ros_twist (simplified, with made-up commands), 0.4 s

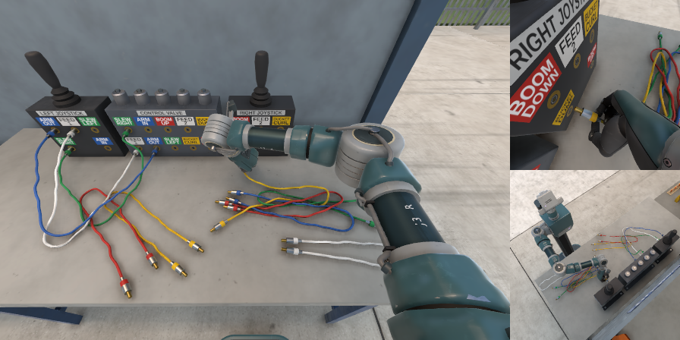R 631 51 35, 45 33 -83, 1 -93 -36, 0, tips 17 41 105, 20 50 107, 7 45 63, -10 43 56, -22 42 51. Base. Head 0 47. Camera 134 -2 522, 68 0 -73, 0 -100 0

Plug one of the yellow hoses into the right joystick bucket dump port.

twist: {linear: {x: -0.052, y: 0.006, z: -0.013}, angular: {x: -0.23, y: 0.00, z: 0.37}}
gripper: {position: 0.000}
thumb: {thumb_x: 0.000, thumb_y: 0.000, thumb_z: 0.000}
index: {index_x: 0.000, index_y: 0.000, index_z: 0.000}
middle: {middle_x: 0.000, middle_y: 0.000, middle_z: 0.000}
ring: {ring_x: 0.000, ring_y: 0.000, ring_z: 0.000}
little: {little_x: 0.000, little_y: 0.000, little_z: 0.000}
cmd_vel: {linear: {x: 0.000, y: 0.000}, angular: {z: 0.000}}
head: {pan: 0.00, tilt: 0.00}
